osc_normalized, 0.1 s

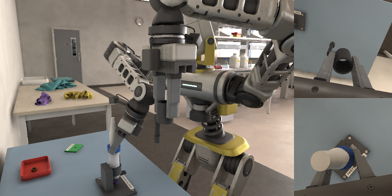R 443 -23 910, 35 -36 -87, -72 -70 0, 42. L 484 261 1105, 0 0 -100, 15 99 0, 32. Base. Camera 755 553 1208, -60 -77 -20, -79 61 0

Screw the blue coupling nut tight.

[0.002, 0.005, 0.000, 0.001, 0.000, -0.323, 0.46, 0.000, 0.000, 0.000, 0.000, 0.000, 0.000, 0.66, 0.000, 0.000, 0.000]
